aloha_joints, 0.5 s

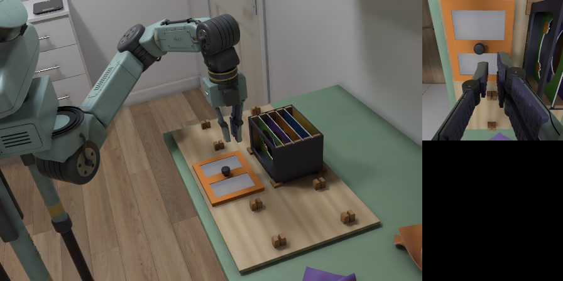R joints -56 110 63 112 -119 -105 17, 613 -42 142, 1 0 -100, 99 14 1, 11. Torso joints 612. Camera 479 -908 724, 8 82 -56, 98 -18 -12
[-0.969, 1.927, 1.102, 1.954, -2.080, -1.834, 0.295, 0.09, 0.612]

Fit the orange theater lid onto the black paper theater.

[-1.007, 1.864, 1.138, 2.102, -2.049, -1.771, 0.225, 0.09, 0.611]
